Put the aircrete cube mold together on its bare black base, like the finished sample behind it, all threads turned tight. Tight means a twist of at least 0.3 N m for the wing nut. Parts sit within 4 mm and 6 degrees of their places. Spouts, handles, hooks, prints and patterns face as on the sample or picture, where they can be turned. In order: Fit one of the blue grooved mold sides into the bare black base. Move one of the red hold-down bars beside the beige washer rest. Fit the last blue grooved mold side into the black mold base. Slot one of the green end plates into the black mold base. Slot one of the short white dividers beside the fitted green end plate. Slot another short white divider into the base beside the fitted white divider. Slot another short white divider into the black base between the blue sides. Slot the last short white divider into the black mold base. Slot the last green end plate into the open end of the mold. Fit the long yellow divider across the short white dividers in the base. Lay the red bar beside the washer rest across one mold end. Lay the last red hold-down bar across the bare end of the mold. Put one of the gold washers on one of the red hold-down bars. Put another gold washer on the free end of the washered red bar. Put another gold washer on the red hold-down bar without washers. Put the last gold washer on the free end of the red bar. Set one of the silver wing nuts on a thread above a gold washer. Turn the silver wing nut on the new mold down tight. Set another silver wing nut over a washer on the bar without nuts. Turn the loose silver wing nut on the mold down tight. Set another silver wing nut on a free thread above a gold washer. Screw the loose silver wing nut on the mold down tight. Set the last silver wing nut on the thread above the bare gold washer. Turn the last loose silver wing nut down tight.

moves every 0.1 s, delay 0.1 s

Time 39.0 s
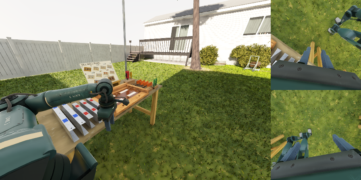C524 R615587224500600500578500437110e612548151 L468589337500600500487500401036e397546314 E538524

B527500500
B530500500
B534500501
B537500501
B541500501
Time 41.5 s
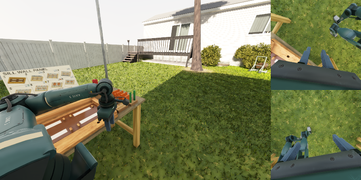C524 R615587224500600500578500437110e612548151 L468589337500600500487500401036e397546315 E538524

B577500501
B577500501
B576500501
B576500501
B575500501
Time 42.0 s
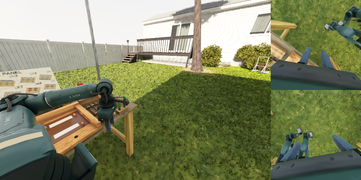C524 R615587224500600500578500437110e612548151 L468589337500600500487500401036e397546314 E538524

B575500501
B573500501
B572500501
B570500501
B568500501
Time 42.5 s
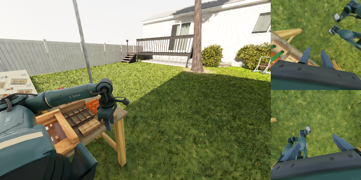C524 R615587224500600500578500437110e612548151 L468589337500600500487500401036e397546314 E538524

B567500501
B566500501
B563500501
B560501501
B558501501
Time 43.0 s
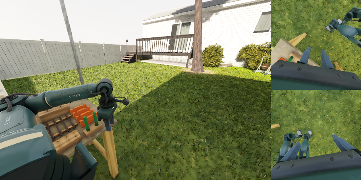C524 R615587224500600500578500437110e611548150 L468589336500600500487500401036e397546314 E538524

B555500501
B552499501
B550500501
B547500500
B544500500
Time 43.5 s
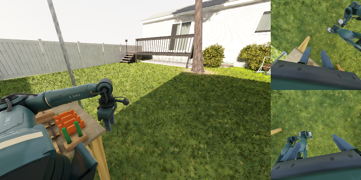C524 R615587224500600500578500437110e612548151 L468589337500600500487500401036e397546314 E538524

B541500501
B538500501
B534500500
B531500500
B528500501
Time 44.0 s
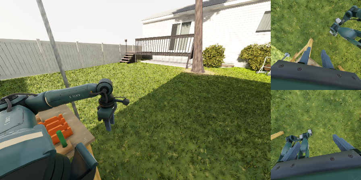C524 R615587224500600500578500437110e612548151 L468589337500600500487500401036e397546314 E538524

B524500501
B520500500
B516500500
B512500500
B509500500
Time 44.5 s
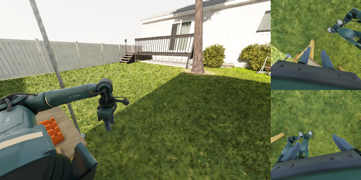C524 R615587224500600500578500437110e612548151 L468589337500600500487500401036e397546314 E538524

hold
B502500500
hold
hold
hold
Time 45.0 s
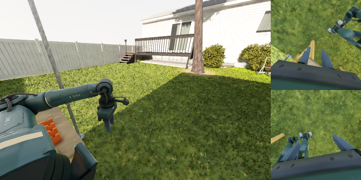C524 R615587224500600500578500437110e612548151 L468589337500600500487500401036e397546314 E538524

hold
B504500502
B509500504
B515500507
B521500510
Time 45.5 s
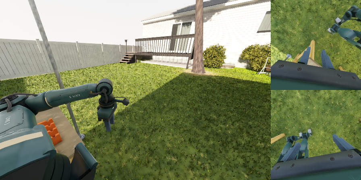C524 R615587224500600500578500437110e612548151 L468589337500600500487500401036e398546315 E538524

B527500513
B531499515
B536499517
B541500519
B545500521
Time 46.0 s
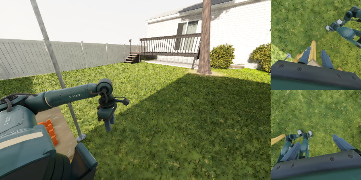C524 R615587224500600500578500437110e612548151 L468589337500600500487500401036e397546314 E538524

B549500523
B554500526
B558501528
B560501529
B563501530
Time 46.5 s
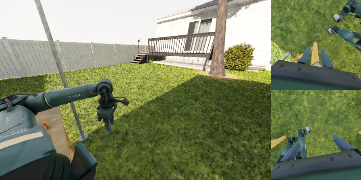C524 R615587224500600500578500437110e612548151 L468589337500600500487500401036e397546315 E538524

B567500532
B569500533
B571501534
B573501534
B574501535
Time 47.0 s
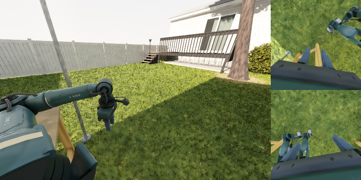C524 R615587224500600500578500437110e612548151 L468589337500600500487500401036e397546314 E538524

B575501536
B575501536
B575501536
B574501535
B573501535
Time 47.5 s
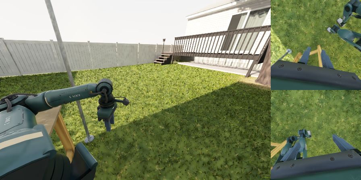C524 R615587224500600500578500437110e612548151 L468589337500600500487500401036e397546314 E538524

B573501535
B571501533
B569500533
B567500532
B563501530
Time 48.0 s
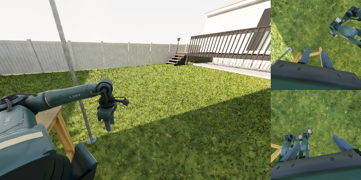C524 R615587224500600500578500437110e612548151 L468589337500600500487500401036e397546314 E538524

B560501528
B557500527
B554500526
B549500524
B545500521
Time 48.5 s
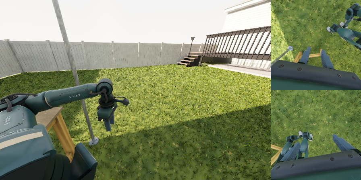C524 R615587224499600500578500437110e612548151 L468589337500600500487500401036e397546314 E538524

B540500519
B535500517
B530500515
B525500512
B520500509
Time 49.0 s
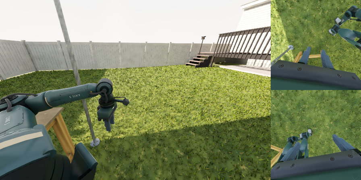C524 R615587224500600500578500437110e612548151 L468589337500600500487500401036e397546314 E538524

B515499507
B509499504
hold
B503500502
B507500504
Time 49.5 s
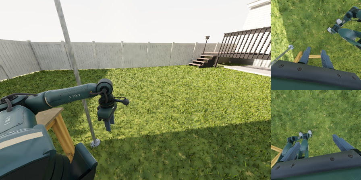C524 R615587224499600500578500437110e612548151 L468589337500600500487500401036e397546314 E538524

B513500507
B519499509
B525499512
B530499515
B534499517
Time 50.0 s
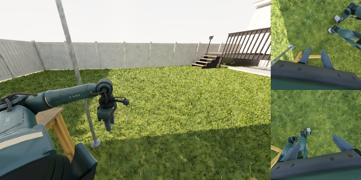C524 R615587224500600500578500437110e612548151 L468589337500600500487500401036e397546315 E538524

B539499519
B543499522
B548498524
B552498526
B555499528
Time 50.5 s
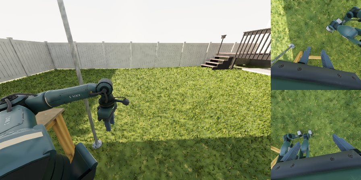C524 R615587224500600500578500437110e612548151 L468589337500600500487500401036e397546315 E538524

B559499530
B563499532
B565499533
B567499534
B570498535
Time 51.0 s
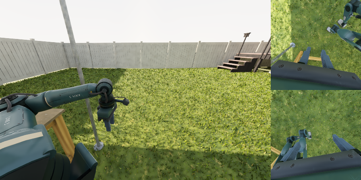C524 R615587224500600500578500437110e612548151 L468589337500600500487500401036e397546314 E538524

B572498536
B574499537
B574499537
B575499538
B575499538
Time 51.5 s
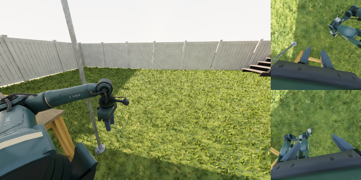C524 R615587224500600500578500437110e612548151 L468589337500600500487500401036e397546314 E538524

B575499538
B574499538
B573499537
B572499536
B570499535
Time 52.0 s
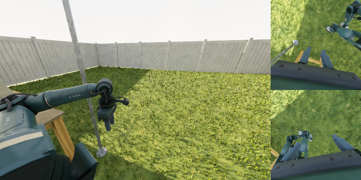C524 R615587224500600500578500437110e612548151 L468589337500600500487500401036e397546314 E538524

B568499534
B566498533
B563498532
B560499530
B555499528
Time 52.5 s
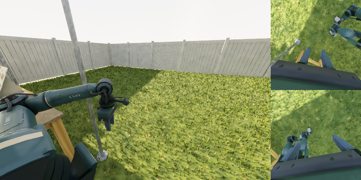C524 R615587224500600500578500437110e612548151 L468589337500600500487500401036e397546314 E538524

B552499526
B548499525
B544499522
B539498520
B535498517
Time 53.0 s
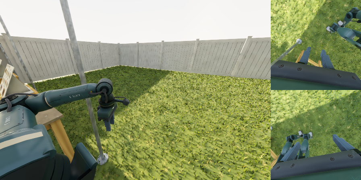C524 R615587224499600500578500437110e612548151 L468589337500600500487500401036e397546314 E538524

B529499515
B524499512
B519499510
B514500507
B508500504
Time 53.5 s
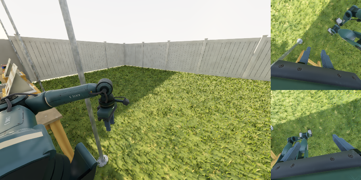C524 R615587224500600500578500437110e612548151 L468589337500600500487500401036e397546314 E538524

B504500501
B506500500
B514500500
B524500500
B533500500
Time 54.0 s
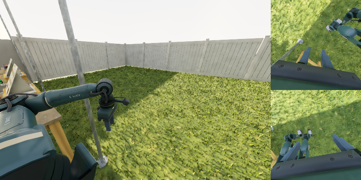C523 R615587224500600500578500437110e612548151 L468589337500600500487500401036e398546315 E538524

B541500501
B549500501
B556500500
B561500500
B565500500
